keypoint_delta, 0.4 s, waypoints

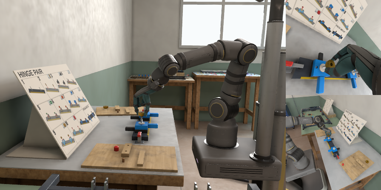R -2 238 995, 0 100 0, -83 0 56, 13, tips 13 21 105, 13 54 106, 5 38 53. Base. Camera 327, 0 17 99, 100 -2 0

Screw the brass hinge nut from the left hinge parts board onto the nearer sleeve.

R500511500490501506511501491t501513497i502489497m500500500 B500500500
